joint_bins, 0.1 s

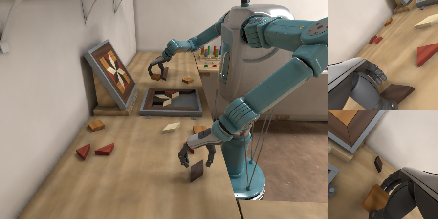R joints 53 38 -63 114 17 -96 76, 511 -198 71, 4 -8 -100, 95 -31 6, 52, tips 15 13 124, 21 80 125, 4 81 125. L joints 72 108 -105 98 130 -18 -49, 311 586 46, 0 0 -100, -100 9 0, 52, tips 15 -13 125, 22 -80 126, 4 -80 126. Torso joints 297. Base. Camera 390 1122 519, 5 -88 -47, -100 -5 0

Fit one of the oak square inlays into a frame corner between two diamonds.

130 115 122 126 123 124 127 100 128 128 128 128 128 128 128 128 128 128 128 128 128 128 128 128 138 128 128 128 128 128 128 128 128 128 128 128 128 128
